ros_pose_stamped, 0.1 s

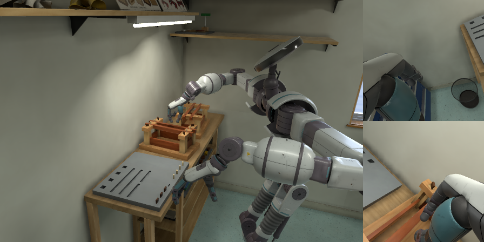R 564 -398 228, 2 2 -100, 100 -5 2, 8, tips 21 38 153, 23 78 155, 9 54 93. L 479 496 266, 0 0 -100, -100 0 0, 119, tips 22 14 152, 30 -130 154, 6 -130 154. Base. Camera 563 1358 920, -2 -93 -37, -100 2 2
right_pose: {position: {x: 0.5636, y: -0.3982, z: 0.2280}, orientation: {x: 0.725, y: 0.688, z: 0.014, w: 0.003}}
right_gripper: {position: 0.0079}
right_thumb: {thumb_x: 0.0213, thumb_y: 0.0377, thumb_z: 0.1531}
right_index: {index_x: 0.0233, index_y: 0.0782, index_z: 0.1551}
right_middle: {middle_x: 0.0086, middle_y: 0.0539, middle_z: 0.0928}
left_pose: {position: {x: 0.4786, y: 0.4964, z: 0.2657}, orientation: {x: -0.707, y: 0.707, z: 0.001, w: 0.000}}
left_gripper: {position: 0.1190}
left_thumb: {thumb_x: 0.0215, thumb_y: 0.0136, thumb_z: 0.1519}
left_index: {index_x: 0.0299, index_y: -0.1296, index_z: 0.1536}
left_middle: {middle_x: 0.0058, middle_y: -0.1302, middle_z: 0.1545}
base: {forward: 0.0000, left: 0.0000, turn_left: 0.000}

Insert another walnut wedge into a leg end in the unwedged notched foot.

right_pose: {position: {x: 0.5709, y: -0.3360, z: 0.2280}, orientation: {x: 0.740, y: 0.672, z: 0.014, w: 0.003}}
right_gripper: {position: 0.0075}
right_thumb: {thumb_x: 0.0210, thumb_y: 0.0382, thumb_z: 0.1531}
right_index: {index_x: 0.0237, index_y: 0.0776, index_z: 0.1550}
right_middle: {middle_x: 0.0085, middle_y: 0.0540, middle_z: 0.0930}
left_pose: {position: {x: 0.4786, y: 0.4964, z: 0.2656}, orientation: {x: -0.707, y: 0.707, z: 0.001, w: 0.000}}
